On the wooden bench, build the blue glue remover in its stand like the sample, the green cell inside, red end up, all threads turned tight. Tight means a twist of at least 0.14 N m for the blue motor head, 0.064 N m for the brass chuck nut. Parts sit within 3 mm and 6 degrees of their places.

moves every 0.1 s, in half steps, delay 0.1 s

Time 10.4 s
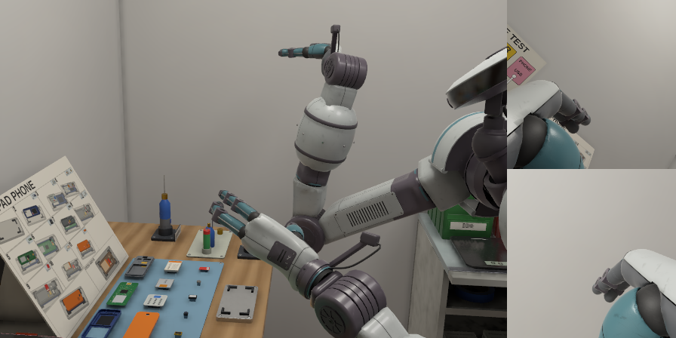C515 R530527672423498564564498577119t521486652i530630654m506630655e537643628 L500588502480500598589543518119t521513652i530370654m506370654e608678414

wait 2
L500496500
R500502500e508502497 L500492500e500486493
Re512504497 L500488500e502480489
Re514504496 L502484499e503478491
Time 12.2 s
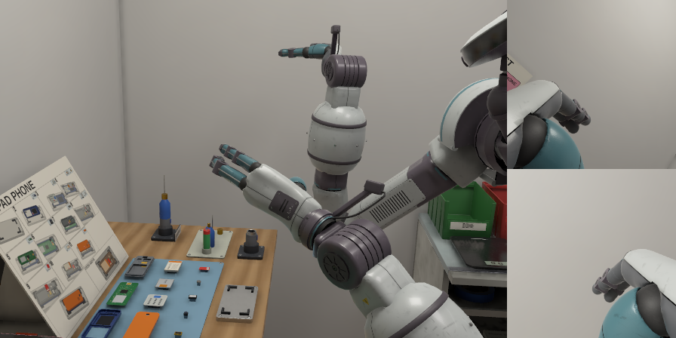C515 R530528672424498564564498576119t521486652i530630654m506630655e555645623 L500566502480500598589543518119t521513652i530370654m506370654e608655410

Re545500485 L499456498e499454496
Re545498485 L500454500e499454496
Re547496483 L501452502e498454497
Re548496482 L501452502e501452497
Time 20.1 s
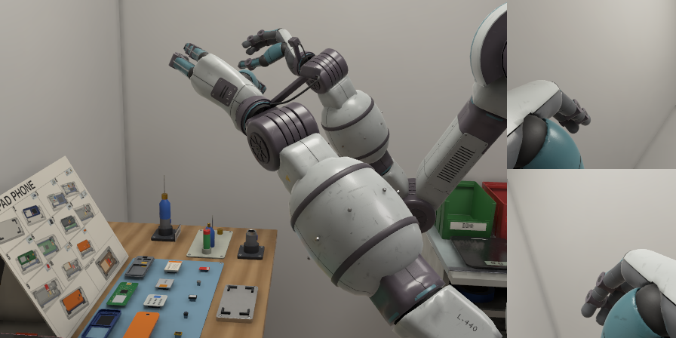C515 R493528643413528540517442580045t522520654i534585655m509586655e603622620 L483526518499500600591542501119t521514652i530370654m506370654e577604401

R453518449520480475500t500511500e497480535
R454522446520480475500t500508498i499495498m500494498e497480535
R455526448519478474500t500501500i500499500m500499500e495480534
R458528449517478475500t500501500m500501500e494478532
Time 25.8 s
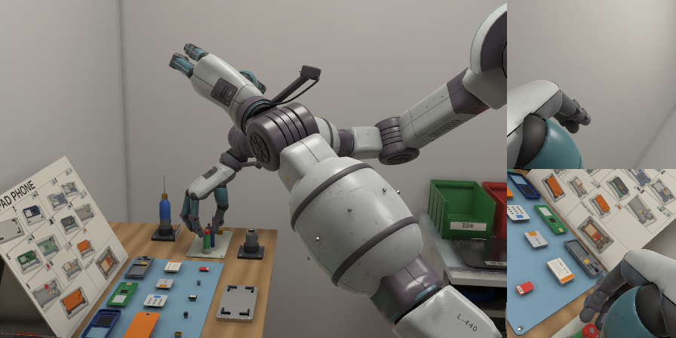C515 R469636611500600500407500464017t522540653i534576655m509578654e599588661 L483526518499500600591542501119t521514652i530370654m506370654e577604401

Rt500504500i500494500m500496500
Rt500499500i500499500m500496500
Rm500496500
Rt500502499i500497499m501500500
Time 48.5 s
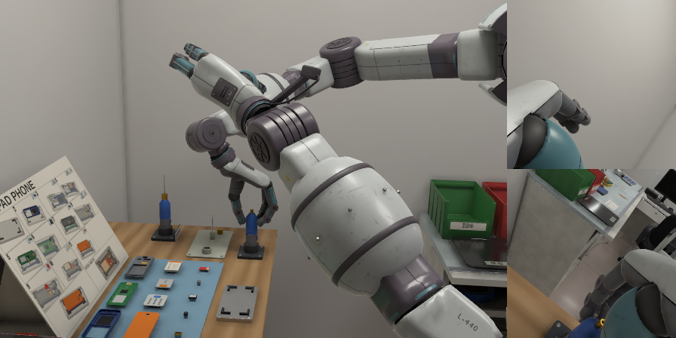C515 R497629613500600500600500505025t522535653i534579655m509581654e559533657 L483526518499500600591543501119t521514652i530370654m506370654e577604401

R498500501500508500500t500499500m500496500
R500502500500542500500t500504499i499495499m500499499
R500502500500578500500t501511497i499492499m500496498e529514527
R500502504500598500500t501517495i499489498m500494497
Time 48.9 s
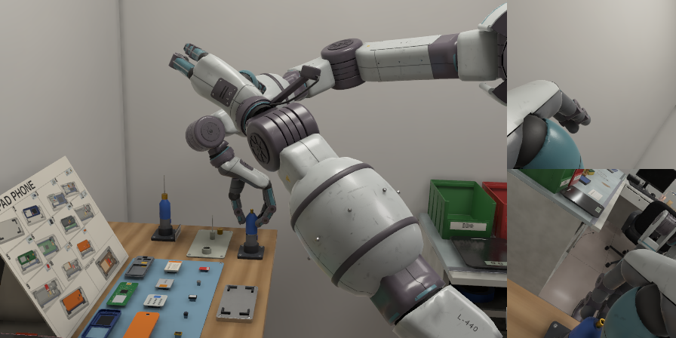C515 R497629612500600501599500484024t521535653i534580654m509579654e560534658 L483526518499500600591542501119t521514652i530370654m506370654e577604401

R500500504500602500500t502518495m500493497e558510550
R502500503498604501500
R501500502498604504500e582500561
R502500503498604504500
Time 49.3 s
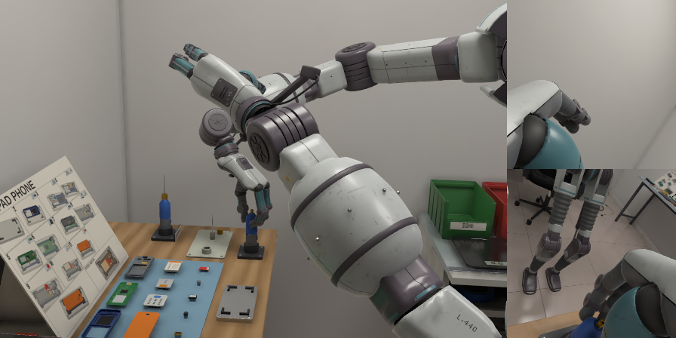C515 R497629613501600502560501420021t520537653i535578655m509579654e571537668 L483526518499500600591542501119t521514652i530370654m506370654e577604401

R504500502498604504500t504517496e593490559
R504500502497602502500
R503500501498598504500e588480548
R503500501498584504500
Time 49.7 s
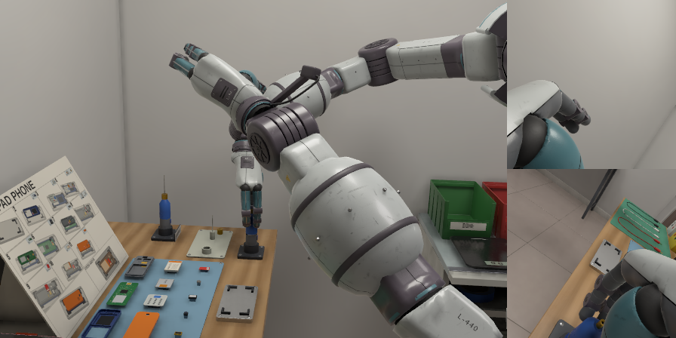C515 R497629613501600502488502401021t520537653i535578655m509579654e589535680 L483526518499500600591542501119t521514652i530370654m506370654e577604401

R504500500498570504500
R503500501499562503500e538474518
R503500498499558503500
R503500498499552503500t505517495i498490497
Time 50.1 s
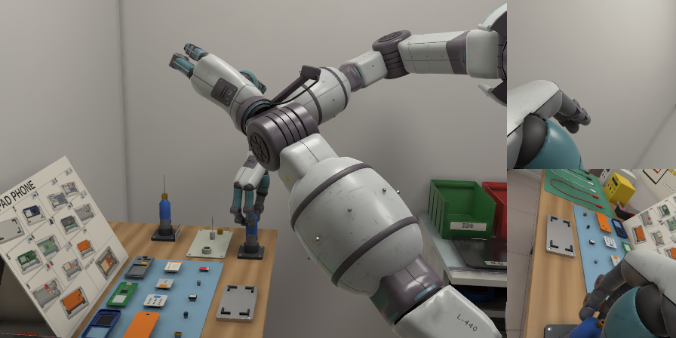C515 R498629613501600501440502420021t520537653i535578655m509579654e600529685 L483526518499500600591542501119t521514652i530370654m506370654e576604401

R503500498499548503500e521496508
R503500498499546503500e526518507
R503500498501546502500e530536507
R503500498500552500500e528548503
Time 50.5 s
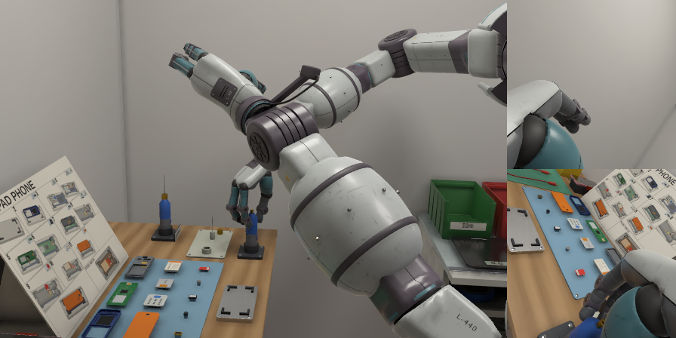C515 R498629613501600500416501446021t520537653i535578655m509579654e605529687 L483526518499500600591542501119t521514652i530370654m506370654e576604401

R503500498501558502500
R503500498501560502500
R501498497501564502500
R501498497501574502500
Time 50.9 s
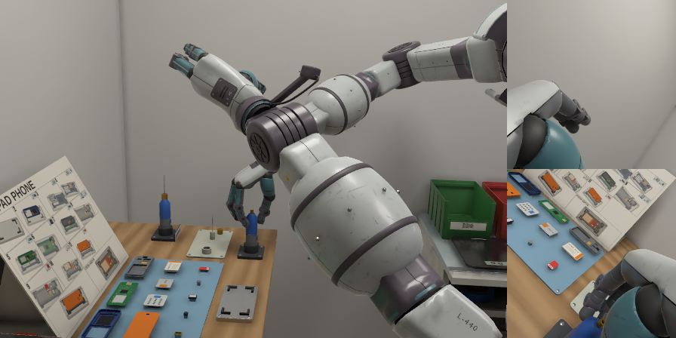C515 R498629613501600500401501487021t521538653i535578655m509579654e609537687 L483526518499500600591542501119t521514652i530370654m506370654e577604401

R501498497504582502500
R501498497503590501500e440540469
R498500497503600501500
R498500497503604501500e412546447
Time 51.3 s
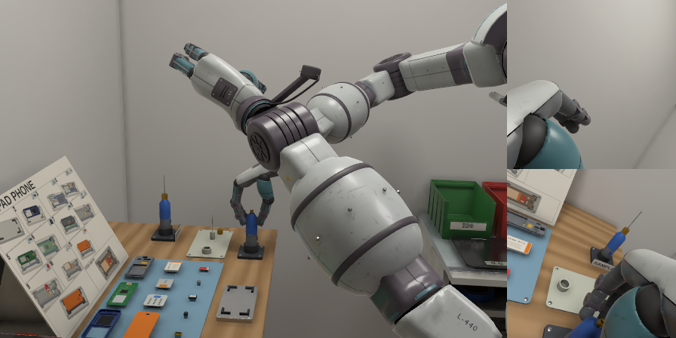C515 R498629613500600499412501548021t521537653i535578655m509579654e602545683 L483526518499500600591542501119t521514652i530370654m506370654e577604401

R498498497504604500500e406534442
R496500498503604498500
R497500499503604498500e417544434
R497500499503604498500e418518439
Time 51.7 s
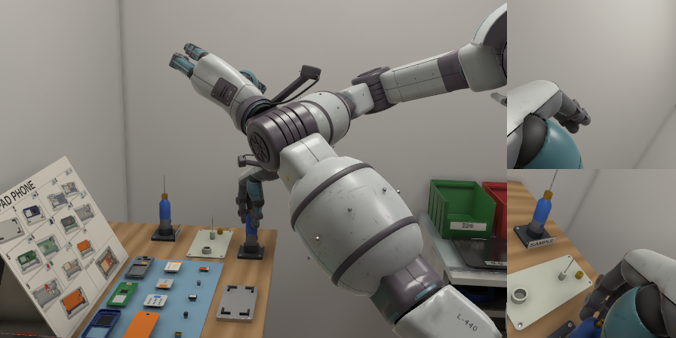C515 R498629612499600498472501596021t521537653i535578655m509579654e585554672 L483526518499500600591542501119t521514652i530370654m506370654e577604401

R497500499505596497500e423488447
R497498499505560497500t505517495i497489497m500494499e450482466
R498498501502522496500
hold
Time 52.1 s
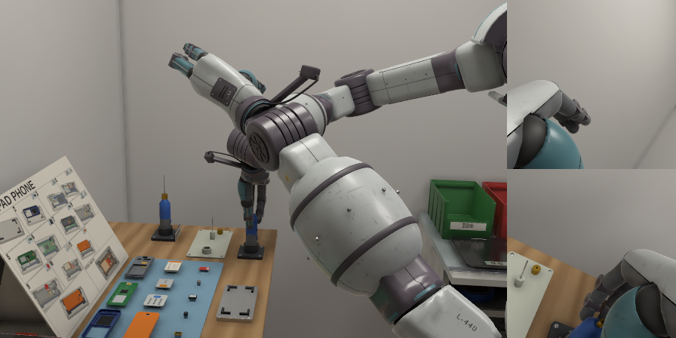C515 R498629612499600500526500596021t521537653i534578655m509579654e571554663 L483526518499500600591542501119t521514652i530370654m506370654e577604401

hold
Rt503512497i499491497m500498499
Rt503513497m500498499
Rt502511498i499493498
R498500501t501504499i499498499m500499499e497490502
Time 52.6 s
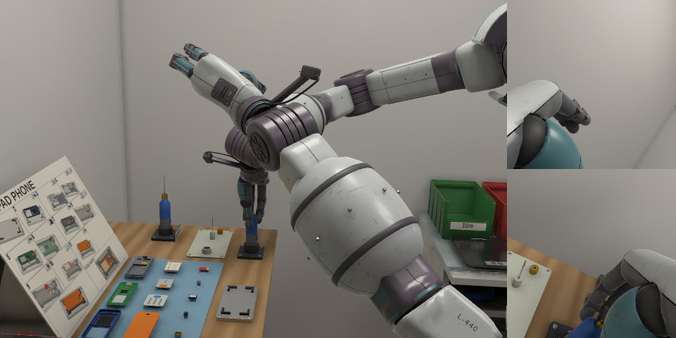C515 R498629612500600501527499596022t522537653i534578655m509578654e571554662 L483526518499500600591543501119t521514652i530370654m506370654e577604401

R498500501500498500500t500500499i499500500m500499500e495484503
Rt500499500i500501500m500501500e495482503
R498500501500498500500i500501500
Rt500499500i500501500m500502500e497488502
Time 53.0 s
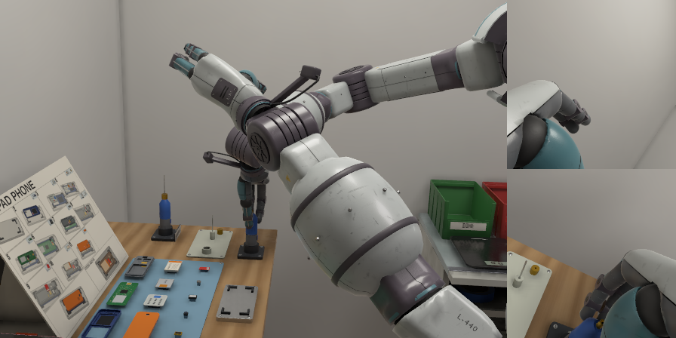C515 R497629612500600501526499597025t522534653i534580655m509579655e570552662 L483526518499500600591542501119t521514652i530370654m506370654e577604401

R500500500500498500500t501498500i500503500m500503500
R500500500500496500500t500493500i500507500m500508500
R500500500500490500500t500492500i500509500m500510500
R502500499500456500500t499494500m500507500
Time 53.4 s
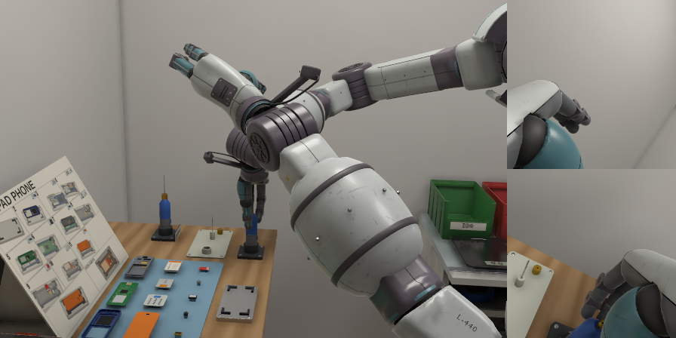C515 R497629612500600501523499597034t522531653i534584655m509585655e569550663 L483526518499500600591542501119t521514652i530370654m506370654e576604401

R502500499500418500500i500503500m500503500e538464540
R503498501498402501500
R503498501498398501500
R504500500498396501500
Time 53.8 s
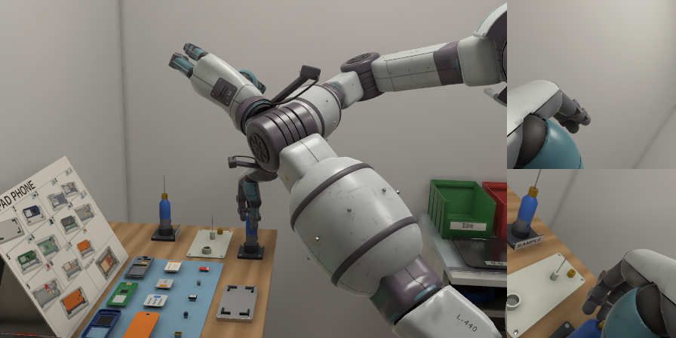C515 R497629612501600501465499594043t522526653i534589655m509590655e576544670 L483526518499500600590543501119t521514652i530370654m506370654e576604401

R503498501498396501500
R503498501498398501500e592464555
R503500501496398500500
R501498502496404500500e577466539
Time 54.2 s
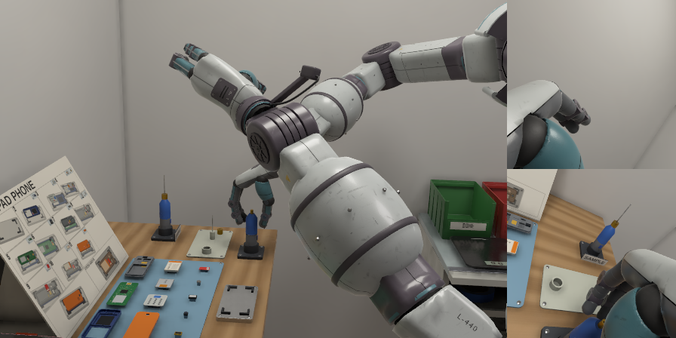C515 R498629612501600502410500543043t522526653i534589655m509590655e593537681 L483526518499500600591543501119t521514652i530370654m506370654e577604401

R502500503496410500500
R501500502496422500500e535466518
R499498503496438500500
R498498501496446500500
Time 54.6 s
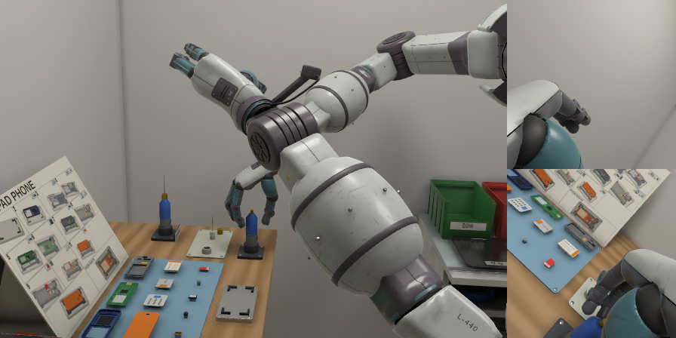C515 R498629613501600502402501481043t522526653i534589655m509590655e604530687 L483526518499500600591542501119t521514652i530370654m506370654e576604401

R498500501496448500500
R498500501497452499500e482466495
R498500501497456499500
R497498502497458499500
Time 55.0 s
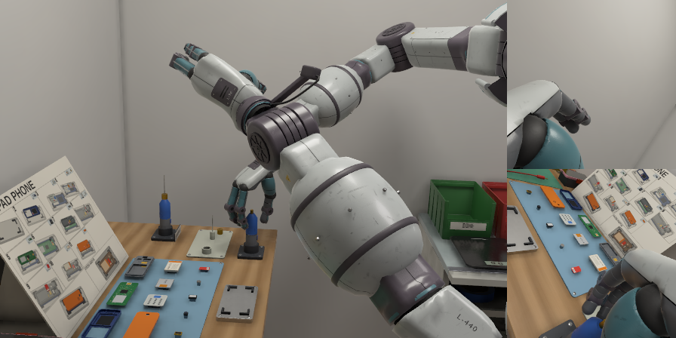C515 R498629613500600501415501447043t522526653i534589655m509590655e603524687 L483526518499500600590543501119t521514652i530370654m506370654e576604401

R498502501499460498500e491512496
R498498501499460498500
R501500502499454498500
R497498502500446500500
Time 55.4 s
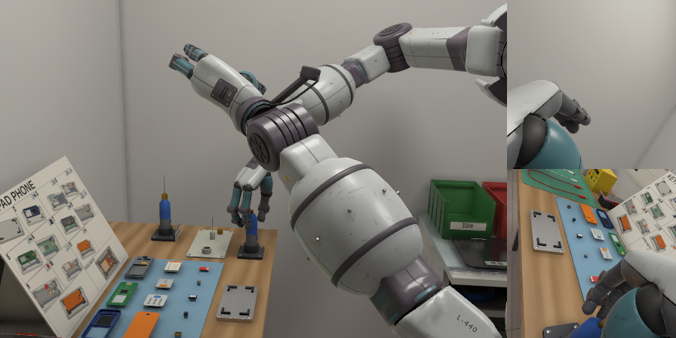C515 R498629613500600501436501423043t522526653i534589655m509590655e601525686 L483526518499500600591542501119t521514652i530370654m506370654e576604401

R497502499499442498500
R497502499499438498500
R497500499499422498500e443524470
R497500499501408497500
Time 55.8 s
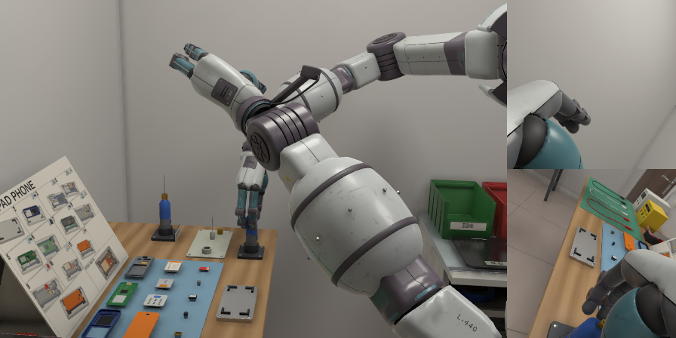C515 R498629613499600501477500403043t522526653i534589655m509590655e596531683 L483526518499500600591542501119t521514652i530370654m506370654e576604401

R494500499501402497500e410516448
R497504499502398496500
R497500499502398496500e408504438
R496500498503398498500
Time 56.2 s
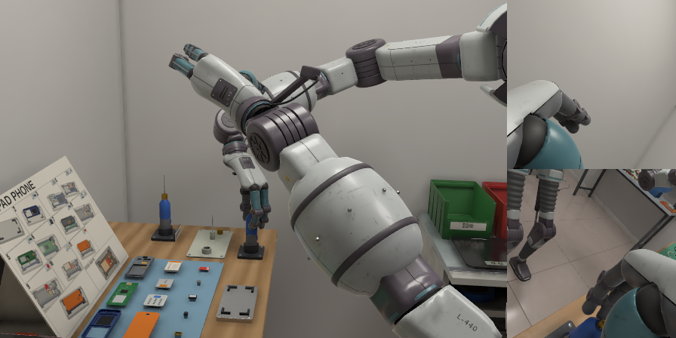C515 R497629613499600499549500413043t522526653i534589655m509590655e580535674 L483526518499500600591542501119t521514652i530370654m506370654e577604401

R496500498503398498500e420492437
R499502498505398497500
R499498498506398498500e440484448
R499498498506406498500
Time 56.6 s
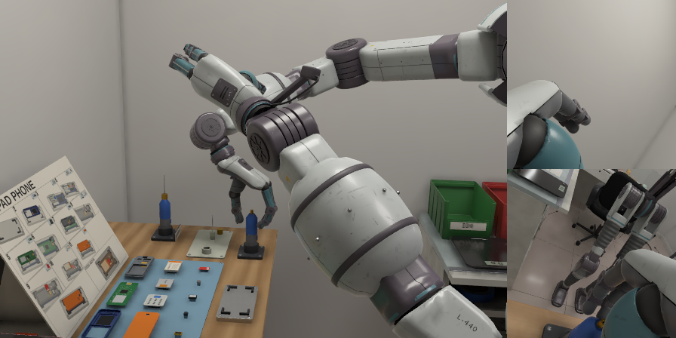C515 R497629613499600498596500472043t522526653i534589655m509590655e564534662 L483526518499500600591542501119t521514652i530370654m506370654e577604401

R497498499504444500500
R500502500504482500500
hold
hold
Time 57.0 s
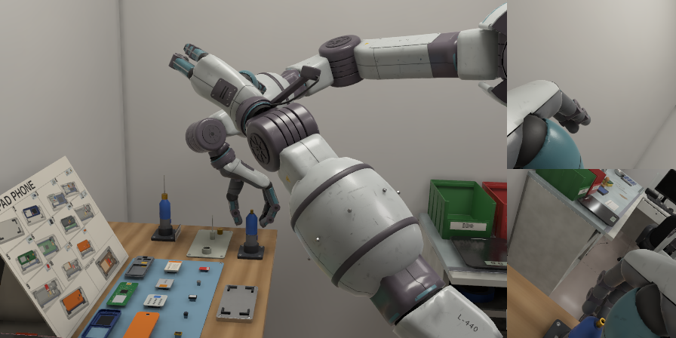C515 R497629612500600500600500506043t522526653i534589655m509590655e558532657 L483526518499500600591542501119t521514652i530370654m506370654e577604401

hold
hold
R500498500t500504500i500497500m500498500
Rt500506500i500494500m500495500
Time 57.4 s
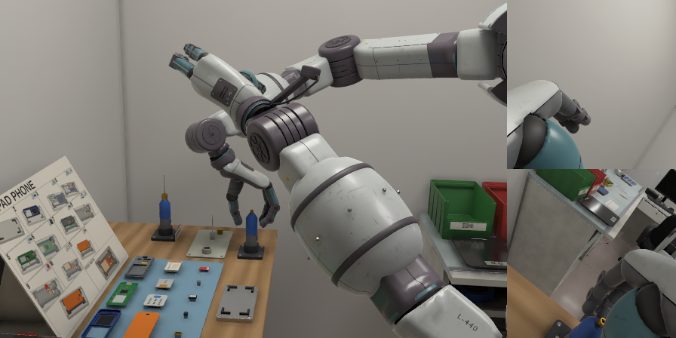C515 R497629612500600501600500506043t522526653i534589655m509590655e558532657 L483526518499500600591542501119t521514652i530370654m506370654e577604401

Rt500506500i500494500m500495500
Rt500505500i500494500m500495500
Rt500504500i500494500m500495500
R500500500500502500500t500504500i500494500m500495500
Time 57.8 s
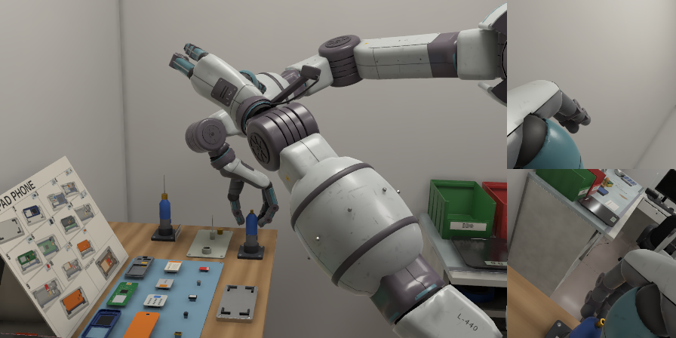C515 R497629613500600501600500506030t522533653i534582655m509584655e558532657 L483526518499500600591542501119t521514652i530370654m506370654e577604401

Rt500504500i500497500m500495500
Rt500505500i499499500m500495500
Rt500502499i499496499m500498499
R500500500500508500500t500508498i499493498m500496498
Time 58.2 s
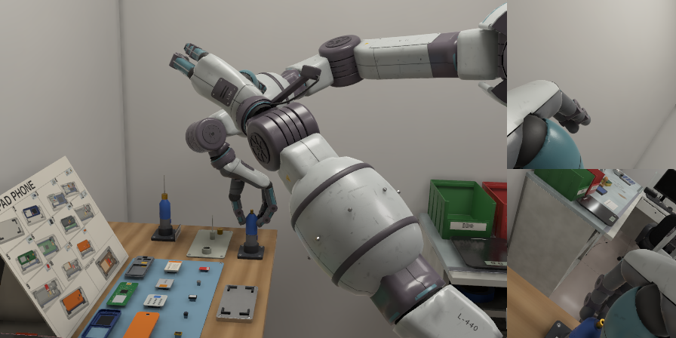C515 R497629613500600501600500505024t522536654i534580655m509580655e558532657 L483526518499500600591543501119t521514652i530370654m506370654e577604401

R500500500500542500500t501512496i499491497m500495497e513504513
R498500501500578500500i499492498
R499500503498596501500t501513497i499492498m500494498e545512540
R502498503498602501500t501514497i498491498
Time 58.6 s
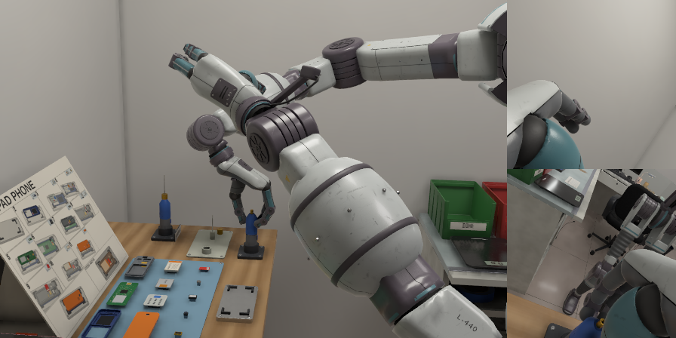C515 R497629613500600501594500466022t521537653i534578655m509579654e561534660 L483526518499500600591542501119t521514652i530370654m506370654e577604401

R502498503498604501500t502515496i498490497m499493498e571504559
R501500502497604502500t503517495i498489497m499492497
R501500502497604502500e588496563
R504498502498602504500i498490497
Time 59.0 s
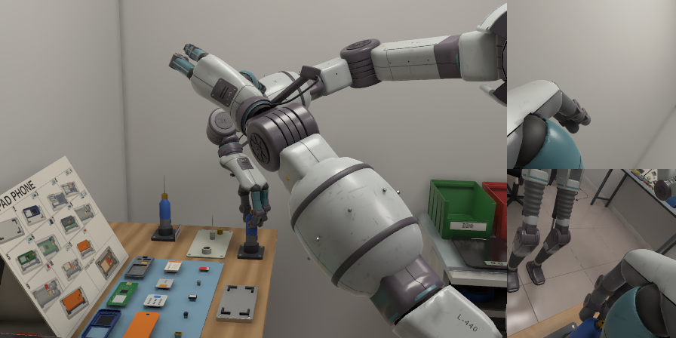C515 R497629613501600501543501410021t521537653i534578655m509578654e575535671 L483526518499500600591542501119t521514652i530370654m506370654e577604401

R503498501499600503500e591484553
R503498501499598503500
R503498501498584504500e568476535
R503498501498566504500
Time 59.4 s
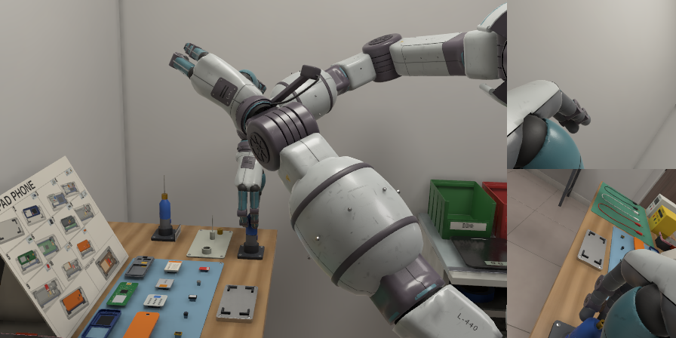C515 R498629613502600502471502404021t521537653i534578655m509579654e593532682 L483526518499500600590543501119t521514652i530370654m506370654e577604401

R503498501499558503500
R503498501499556503500e527470513
R503498498499550503500
R503498498499544503500
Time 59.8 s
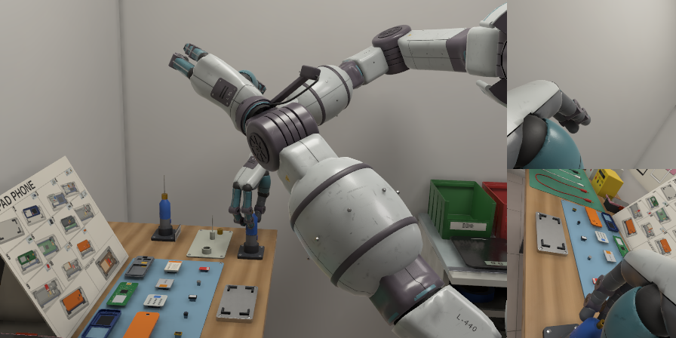C515 R498629613501600500433501426021t521537653i534578655m509579654e600526685 L483526518499500600591542501119t521514652i530370654m506370654e576604401

R503498498501542502500e516496506
R503498498501542502500
R503498498501544502500
R503498498503548501500t505517495
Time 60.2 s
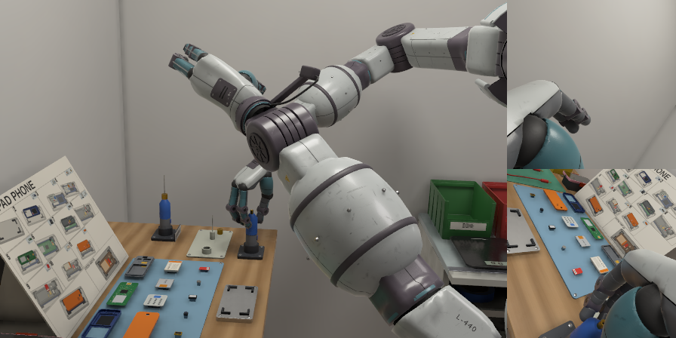C515 R498629613501600500413500451021t520537653i534578655m509579654e604525687 L483526518499500600591542501119t521514652i530370654m506370654e576604401

R503498498503550501500
R503498498501550502500
R502498499501558502500e491524494
R502498499503572501500
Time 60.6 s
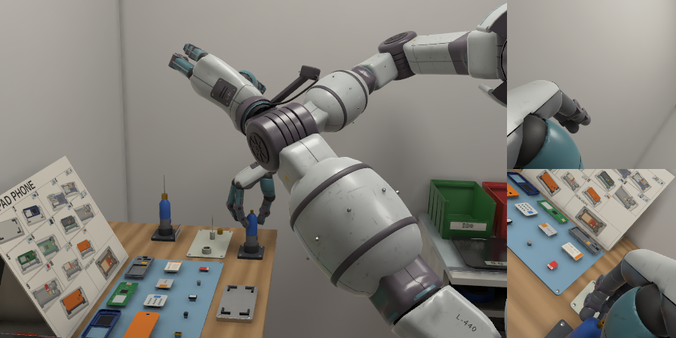C515 R498630613501600499401501487021t521537653i534578655m509579654e606530687 L483526518499500600591542501119t521514652i530370654m506370654e576604401

R501498497503584501500
R501498497503594501500e437532469
R501498497503600501500
R500498496504602500500e408536449
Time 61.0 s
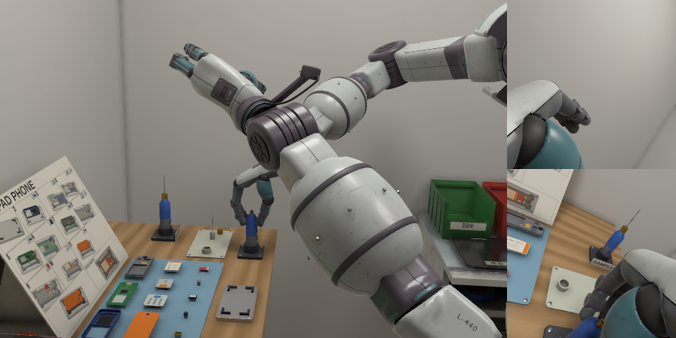C515 R498630613500600498413501550021t522537653i534578655m509579654e598537683 L483526518499500600590543501119t521514652i530370654m506370654e577604401

R498498497503604498500
R499498498505604497500e412540437
R499498498505604497500
R497498499503602498500e432542439
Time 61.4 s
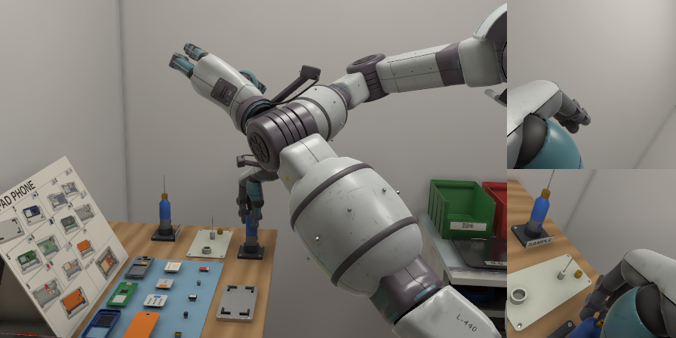C515 R498629612499600499473501596021t522537653i534578655m509578654e581545673 L483526518499500600590543501119t521514652i530370654m506370654e576604401

R499498498502592496500e443528448
R499498498502556496500
hold
hold
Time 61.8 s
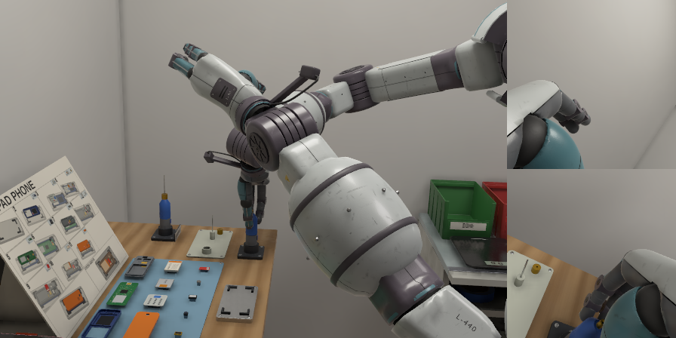C515 R497630612500600499527501596021t522537653i534578655m509578654e571551663 L483526518499500600591542501119t521514652i530370654m506370654e576604401

R500498500502500499500t502514496i499490497m500494498
Rt501512497i499492498m500496499
hold
hold
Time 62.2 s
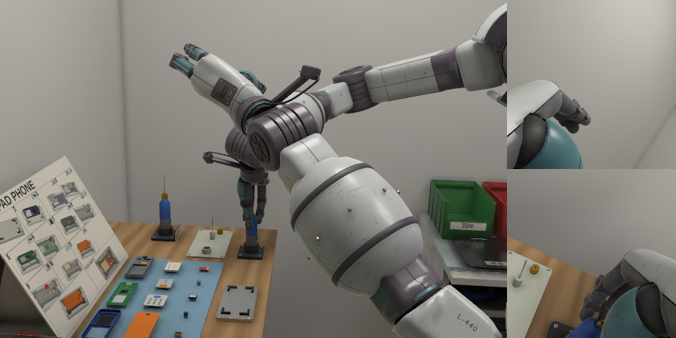C515 R498629612500600500527500596021t522537653i535578655m509579654e570552662 L483526518499500600591542501119t521514652i530370654m506370654e577604401

Rt501511497
Rt501505499i499496499m500498499
R500498500500498500500t500501500i500501500m500501500
Rt500499500
R500500500500498500500i500501500m500501500
R500500500500496500500t500499500i500501500m500501500
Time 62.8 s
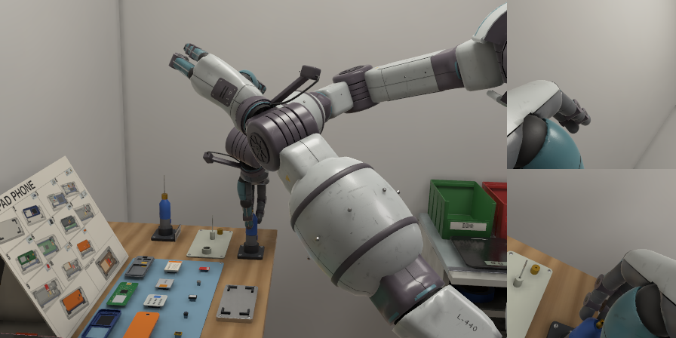C515 R498629612500600500526500597025t522535653i535580655m509580655e570552663 L483526518499500600591542501119t521514652i530370654m506370654e577604401

Rt500499500i500501500m500502500
R500500500500498500500t500495500i500506500m500506500
R500500500500492500500t500492500i499509500m500508500
R500500500500456500500i499508499m500507500e517474523
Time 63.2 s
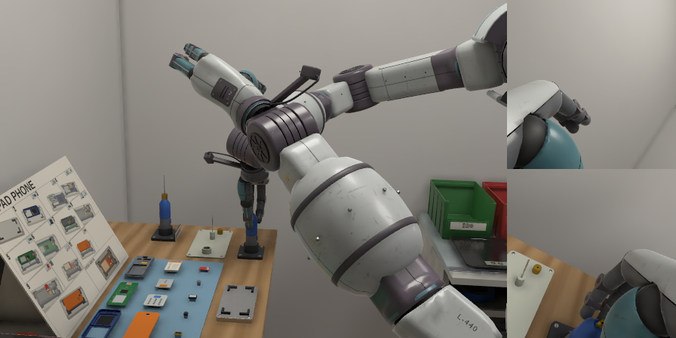C515 R497629612500600500523500597031t522532653i535583655m509584655e570551663 L483526518499500600591542501119t521514652i530370654m506370654e577604401

R503500501500418500500
R503496501498400501500e555454553
R504498500498398501500
R503498501498398501500e578458559
